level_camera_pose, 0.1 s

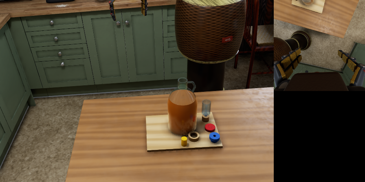R -76 526 1333, 0 100 0, -95 0 -31, 132. Camera 929, -5 58 81, 100 8 0
R481632583500600500405500469132

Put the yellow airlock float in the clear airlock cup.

R481631583500600500405500469092
